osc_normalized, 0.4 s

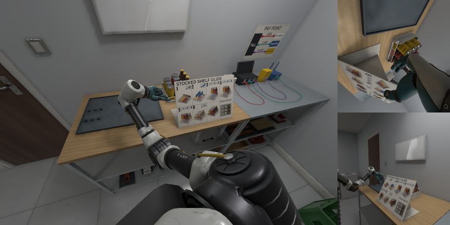R 482 -396 192, -54 -79 -30, 79 -35 -50, 57, tips 15 11 125, 23 83 125, 6 83 126, -10 40 66, -21 39 59. Base. Head -40 43. Camera 71 -57 602, 54 -47 -70, -64 -77 2

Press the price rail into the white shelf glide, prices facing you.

[0.019, 0.182, 0.082, 0.000, 0.000, 0.000, -0.25, 0.000, 0.000, 0.000, 0.000, 0.000, 0.000, 0.000, 0.000, 0.000, 0.000, 0.000, 0.000, 0.000, 0.000, 0.000, 0.000, 0.000, 0.000, 0.000, 0.000]
